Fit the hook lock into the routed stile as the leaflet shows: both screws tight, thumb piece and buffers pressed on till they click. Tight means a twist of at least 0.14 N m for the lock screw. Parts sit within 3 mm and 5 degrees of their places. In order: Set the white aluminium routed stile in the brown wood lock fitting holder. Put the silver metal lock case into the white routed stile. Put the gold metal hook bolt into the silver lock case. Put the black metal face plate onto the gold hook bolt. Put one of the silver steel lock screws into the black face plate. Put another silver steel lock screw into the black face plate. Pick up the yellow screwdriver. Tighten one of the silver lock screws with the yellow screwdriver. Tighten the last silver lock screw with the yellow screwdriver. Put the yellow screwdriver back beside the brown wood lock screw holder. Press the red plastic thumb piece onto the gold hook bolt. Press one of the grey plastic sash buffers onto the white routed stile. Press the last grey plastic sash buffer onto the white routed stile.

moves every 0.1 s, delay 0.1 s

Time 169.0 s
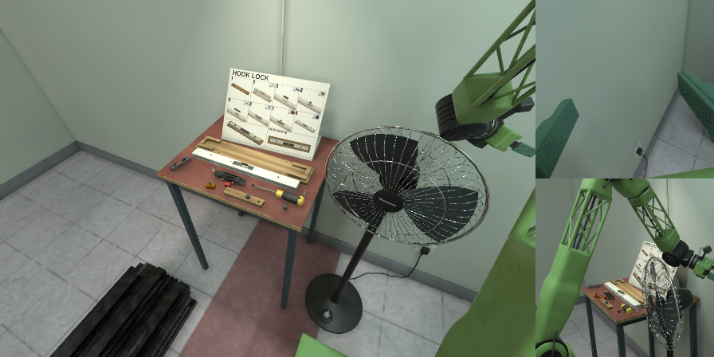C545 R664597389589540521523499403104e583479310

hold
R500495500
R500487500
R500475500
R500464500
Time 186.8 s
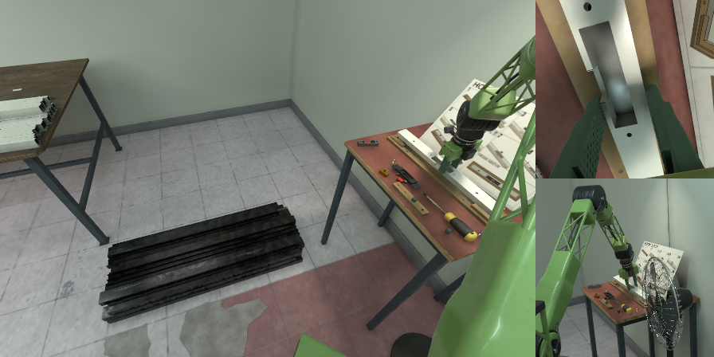C545 R666658422515599508593483532040e617513346

R501501497500501500500
R500502498499501500500
R499501498498500499500
R498501498
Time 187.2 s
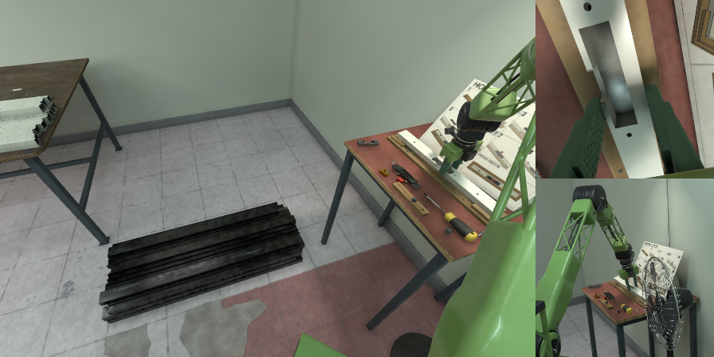C545 R666658421516598507593483532040e617513346

R497500498499501501500
R498500499498500505500
R499501499497500509500
R499502499496500511500
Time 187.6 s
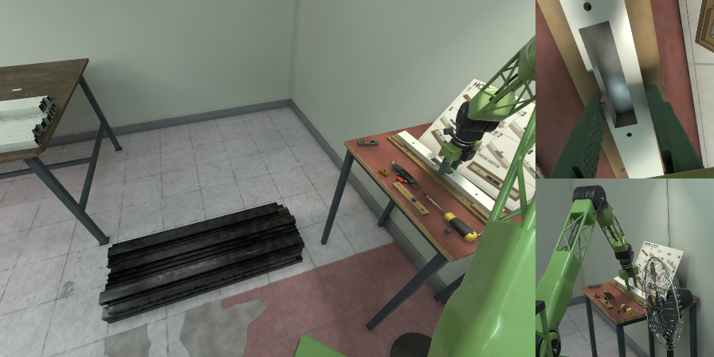C545 R666659421513599505594486532040e617514346

R499502500496500510500
R500503500498500506500
R501504500
R500503500500500501500
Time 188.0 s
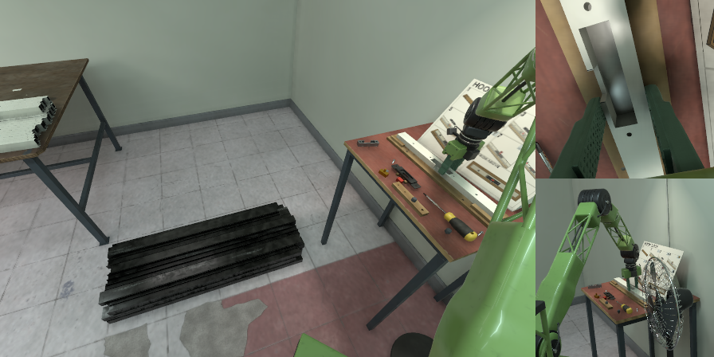C545 R666660421500600500595500532040e622518348

R500503500
hold
hold
R500501500500500500510
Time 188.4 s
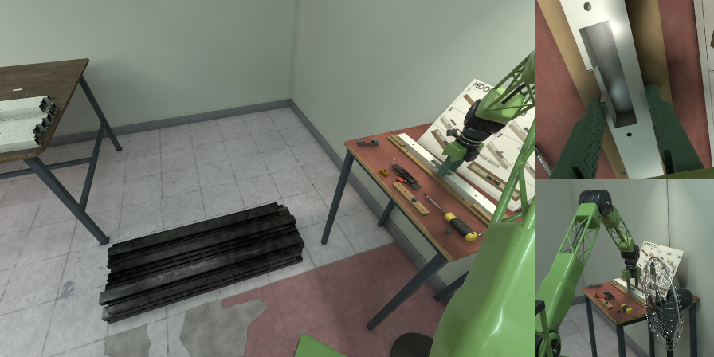C545 R666661421499600500595501532040e623519348

hold
hold
hold
hold
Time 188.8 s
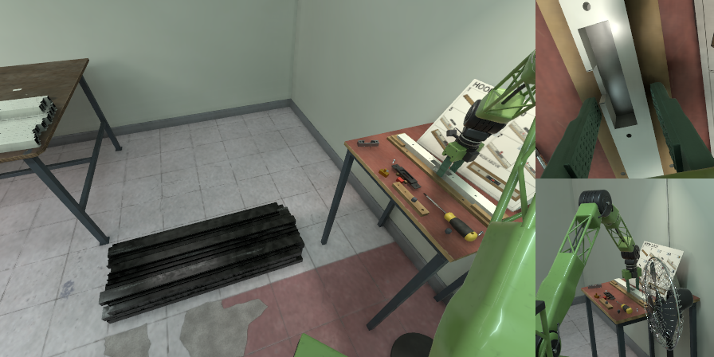C545 R666661421499600500595501532050e623519348

hold
R500496500
R499491501
R496487504500498501500
R491486509500494503483
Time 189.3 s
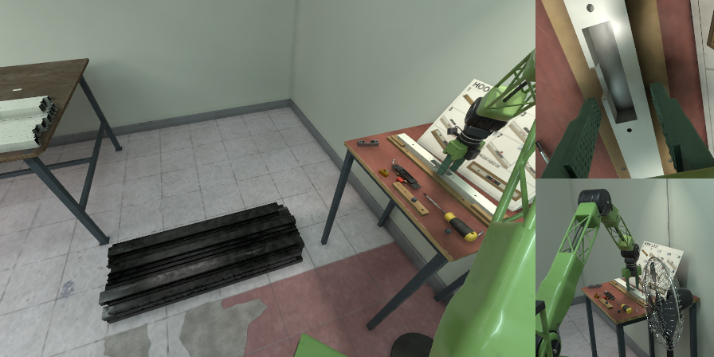C545 R665658422499600500594501533050e622517347

R481488518500488506500
R472491527500483509500
R464495536501477512500
R458497542504473515500
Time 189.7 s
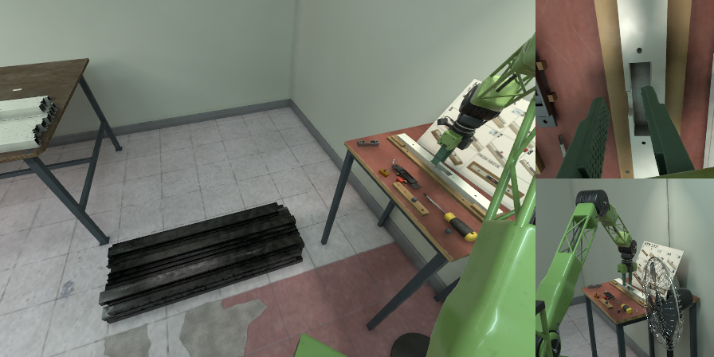C545 R654654432487599499582512556033e619521353

R455497544506471516500
R454497544508471517500
R454496545510471518500
R455496545513471519500
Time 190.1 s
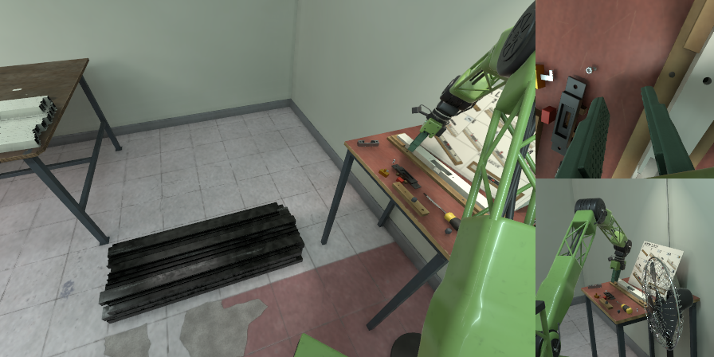C545 R636652449467594498552520583033e616528361

R455496545516470519500
R456496542517471519500
R464496535515477516500
R476498525512485512500
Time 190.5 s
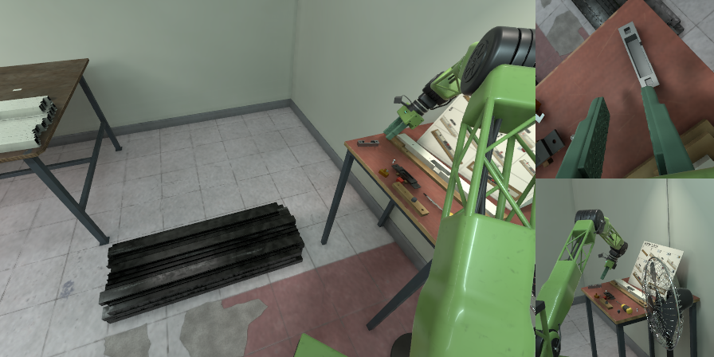C545 R616650468442581497504506600033e613546375

R487497512507492507500
R495499504
hold
hold
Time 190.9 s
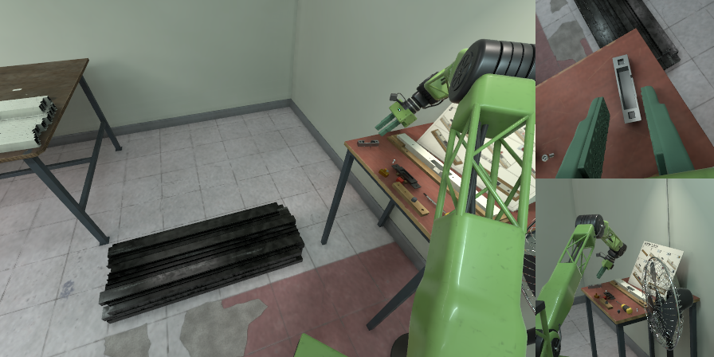C545 R612650472437578498496500600033e613549377

R498508500
R495517499
R493525500
R494525500
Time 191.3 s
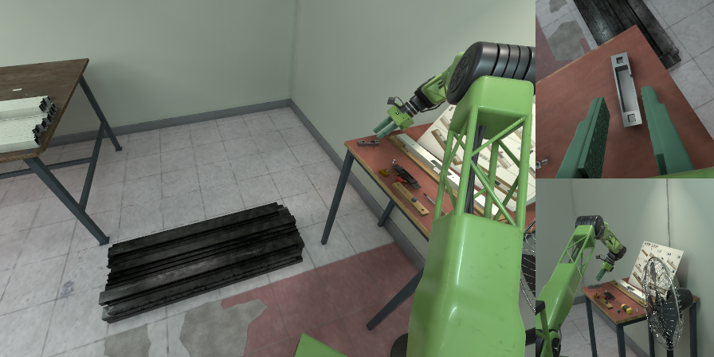C545 R610656472437578498496500600033e613552379

R496520500
R499513499
R500506499
R500503500
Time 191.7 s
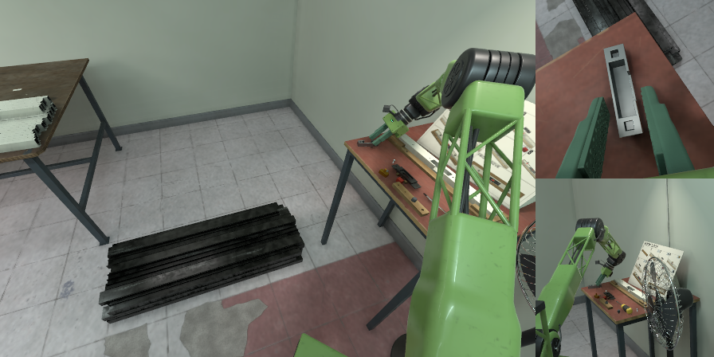C545 R609662471437578498496500600033e613554380

hold
R500500500500501500467
hold
hold
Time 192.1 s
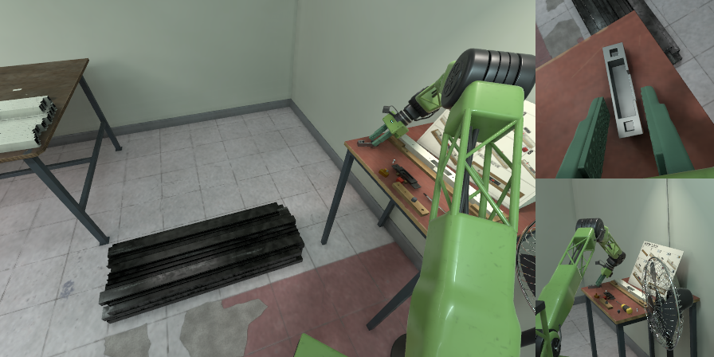C545 R609663471437578498497500600024e613554380

hold
hold
hold
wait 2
R500492500
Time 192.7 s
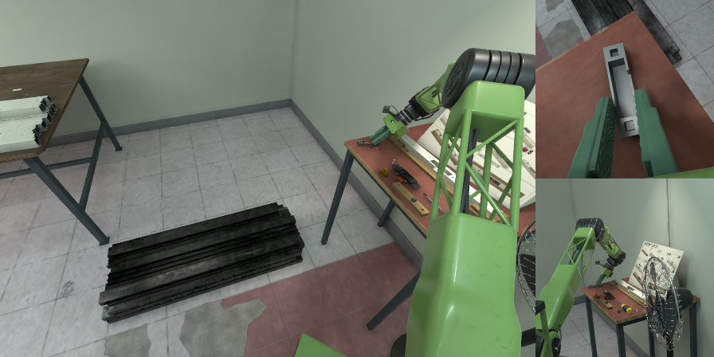C545 R609663471437578498497500600021e613554380

R501483500500499499500
R505476495501495497500
R511476490503489494500
R522481481505479490500
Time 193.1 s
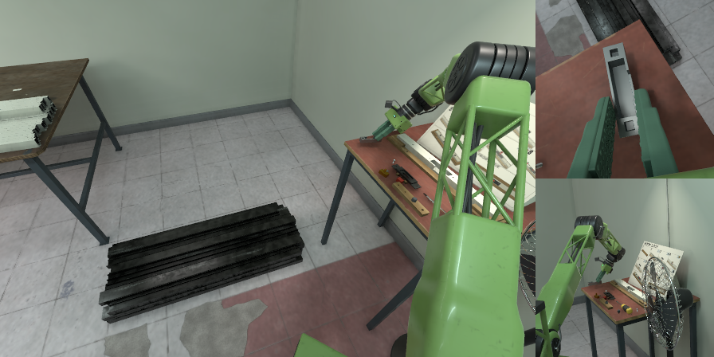C545 R612654469441581495489498599021e612549377

R532489472506470485500
R540497465505461483500
R545498460502455482500
R548500459498452484500
